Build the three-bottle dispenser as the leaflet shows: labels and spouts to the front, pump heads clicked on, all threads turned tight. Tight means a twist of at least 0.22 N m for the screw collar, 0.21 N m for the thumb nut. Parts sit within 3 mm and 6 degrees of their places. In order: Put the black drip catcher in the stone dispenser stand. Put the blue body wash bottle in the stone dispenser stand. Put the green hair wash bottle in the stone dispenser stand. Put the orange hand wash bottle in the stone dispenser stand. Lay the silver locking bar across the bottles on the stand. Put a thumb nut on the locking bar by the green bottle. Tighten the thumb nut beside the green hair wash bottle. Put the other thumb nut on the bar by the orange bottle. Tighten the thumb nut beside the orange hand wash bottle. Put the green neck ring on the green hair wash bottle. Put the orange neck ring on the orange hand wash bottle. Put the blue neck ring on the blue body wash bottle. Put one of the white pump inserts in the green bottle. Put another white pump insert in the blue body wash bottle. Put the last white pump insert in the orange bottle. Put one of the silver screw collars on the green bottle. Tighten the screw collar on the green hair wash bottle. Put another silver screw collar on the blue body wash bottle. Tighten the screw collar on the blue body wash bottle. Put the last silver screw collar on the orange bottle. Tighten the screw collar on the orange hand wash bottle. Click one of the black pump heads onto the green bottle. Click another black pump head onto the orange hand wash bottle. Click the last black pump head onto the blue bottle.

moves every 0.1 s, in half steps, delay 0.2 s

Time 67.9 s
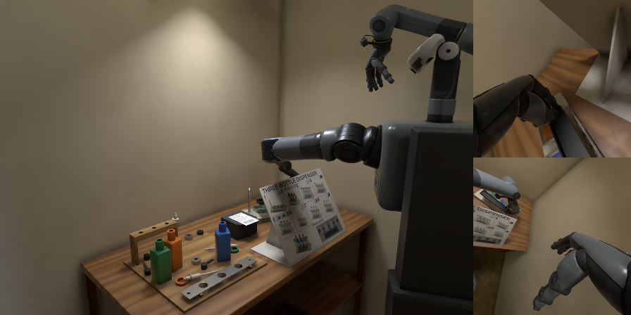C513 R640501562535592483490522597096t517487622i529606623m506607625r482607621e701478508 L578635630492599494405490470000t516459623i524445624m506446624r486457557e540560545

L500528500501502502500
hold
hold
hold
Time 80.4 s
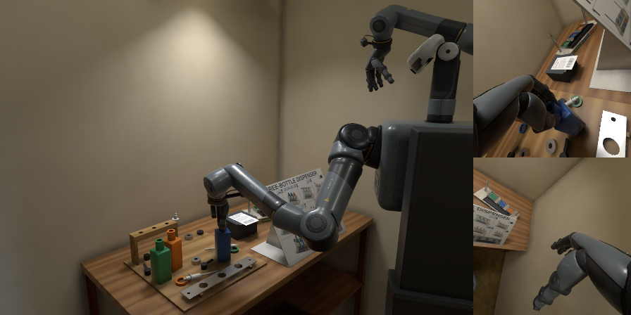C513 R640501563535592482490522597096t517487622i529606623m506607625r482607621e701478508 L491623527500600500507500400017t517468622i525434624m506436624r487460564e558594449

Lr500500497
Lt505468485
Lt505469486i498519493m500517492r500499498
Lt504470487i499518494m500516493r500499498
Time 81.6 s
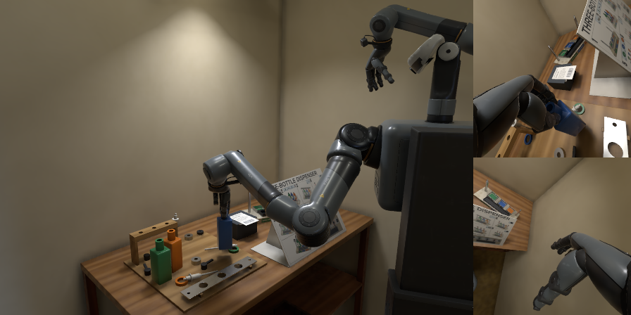C513 R640501563535592482490522597096t517487622i529606623m506607625r482607621e701478508 L494611531500600500495500400017t517468623i525434624m506436624r486458556e553590450

L546474587502530499500
L547480591502530499500
L549486590502532499500
L549488590502532499500
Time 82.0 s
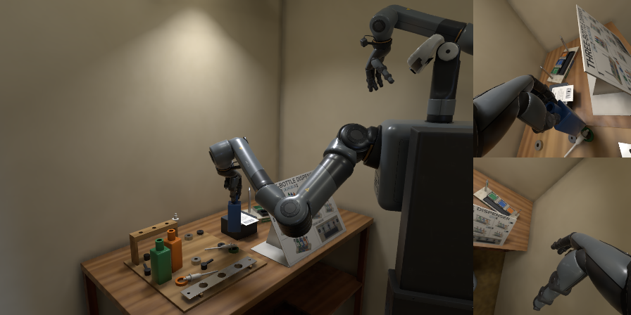C513 R640501563535592482490522597096t517487622i529606623m506607625r482607621e701478508 L504604550501600500471500404017t517468623i525434624m506436624r486458556e543588458

L549488590502530499500
L549490590503530501500
L550492589503530501500
L551490591502530499500
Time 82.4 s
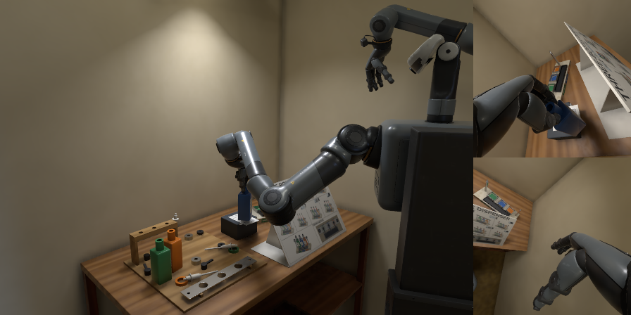C513 R640501563535592482490522597096t517487622i529606623m506607625r482607621e701478508 L515602570502600500449501414017t517468623i525435624m506436624r486458556e534586473

L549490590502530499500
L550490592502532499500
L550492592503532501500
L550492589503530501500
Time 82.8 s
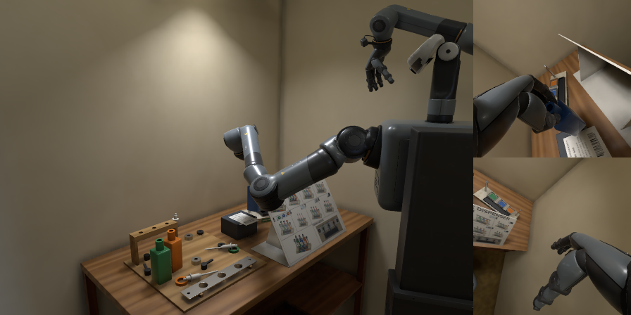C513 R640501563535592483490522597096t517487622i529606623m506607625r482607621e701478508 L526601590502600500430502428017t517468623i525435624m506436624r486458556e528582492

L550494589502530499500
L550496589502530499500
L551498591502530499500
L550504589502530499500
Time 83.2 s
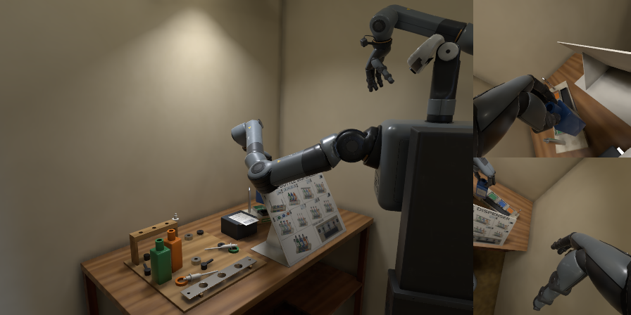C513 R640501563535592483490522597096t517487622i529606623m506607625r482607621e701478508 L537600610503600500415502447017t517468623i525435624m506436624r486458556e528576514

L550512589502532499500t504473489
L547528579502530499500
L540548565502530499500
L528556539502524499500
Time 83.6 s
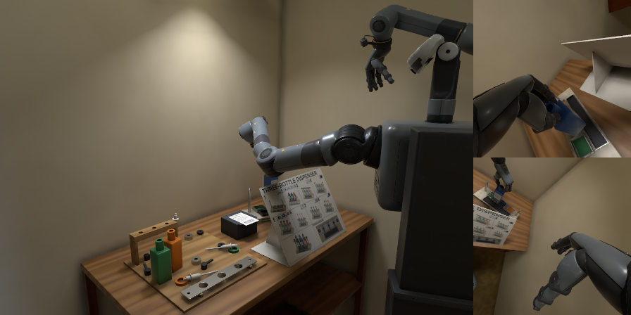C513 R640501563535592483490522597096t517487622i529606623m506607625r482607621e701478508 L547602629504600499405503468017t517469623i525435624m506436624r486457556e537569538

L515550516503516501500
L504534502
L501514497
hold
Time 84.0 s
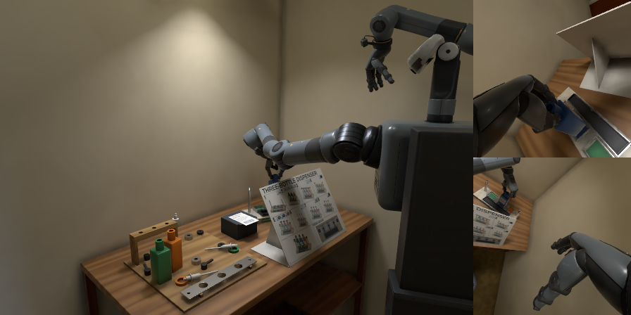C513 R641501563535592482490522597096t517487622i529606623m506607625r482607621e701478508 L552613637504600499402504483017t517469623i525435624m506436624r486457556e550566553

L502500499500502500500
hold
L501500502500500500500
hold
